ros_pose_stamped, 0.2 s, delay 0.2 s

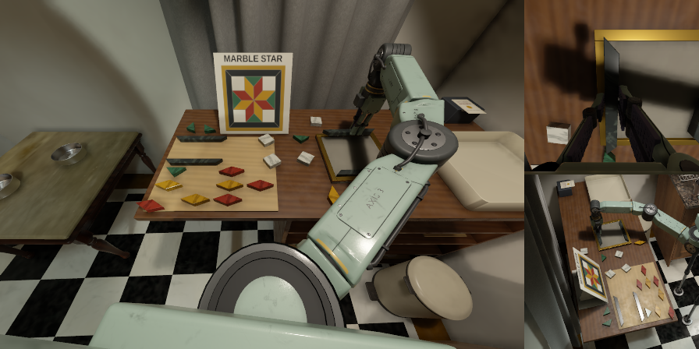R 838 -305 866, 0 0 -100, -99 -14 0, 21. Base. Camera 231 7 1302, 61 6 -79, 10 -100 0
pose: {position: {x: 0.8379, y: -0.3052, z: 0.8663}, orientation: {x: 0.753, y: -0.657, z: -0.001, w: 0.001}}
gripper: {position: 0.0208}
base: {forward: 0.0000, left: 0.0000, turn_left: 0.000}

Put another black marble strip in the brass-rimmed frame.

pose: {position: {x: 0.8374, y: -0.3061, z: 0.8590}, orientation: {x: 0.755, y: -0.655, z: 0.028, w: 0.025}}
gripper: {position: 0.0000}
